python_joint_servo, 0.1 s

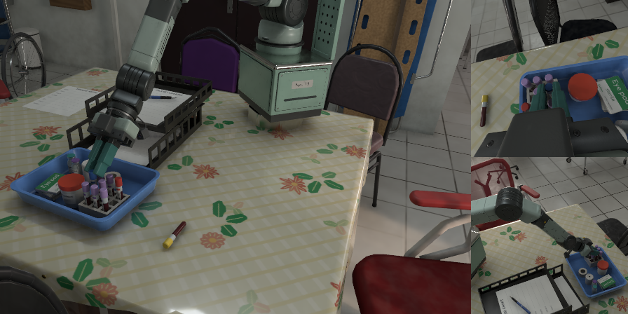R joints -18 66 11 79 -42 -13 20, 636 322 856, 54 52 -66, 68 -73 -1, 13. Camera 663 1093 1316, -37 -78 -50, -92 40 5
arm.servo_j([-0.311, 1.158, 0.195, 1.377, -0.736, -0.231, 0.357])
arm.gripper.move(0.013)

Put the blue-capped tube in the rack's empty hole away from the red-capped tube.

arm.servo_j([-0.312, 1.159, 0.194, 1.377, -0.735, -0.233, 0.356])
arm.gripper.move(0.000)
